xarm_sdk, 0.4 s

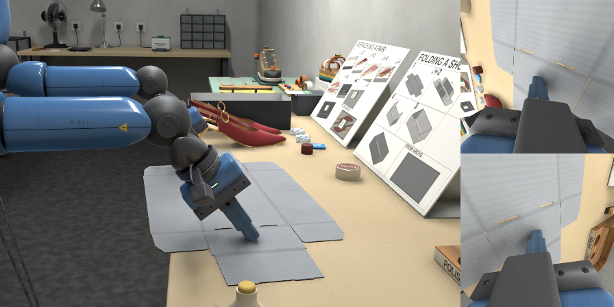R 584 -141 817, 58 7 -81, 80 11 58, 0. L 533 255 817, 58 7 -81, -81 -10 -58, 0. Camera 493 -896 1158, 7 96 -27, 100 -7 2
right.set_servo_cartesian([584.0, -141.3, 817.1, 144.2, 0.4, 97.6])
right.set_gripper_position(0)
left.set_servo_cartesian([532.7, 254.5, 816.7, -144.3, 0.0, -82.7])
left.set_gripper_position(0)

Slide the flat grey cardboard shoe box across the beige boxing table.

right.set_servo_cartesian([526.6, -175.4, 810.0, 145.1, 0.5, 92.3])
left.set_servo_cartesian([510.9, 223.5, 810.4, -144.9, -0.2, -87.7])
